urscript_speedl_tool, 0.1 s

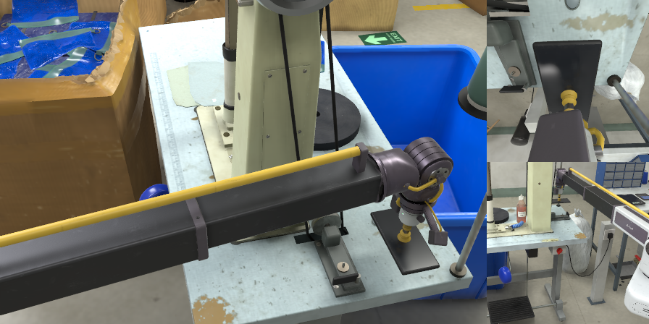R 300 849 695, 0 100 0, 90 0 43, 0. Camera 1690, 0 69 73, 100 0 0

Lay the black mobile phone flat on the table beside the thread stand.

speedl(in_tool([0.050, 0.072, 0.181, 0.00, 0.00, 0.00]), a=5)
rq_move(255)
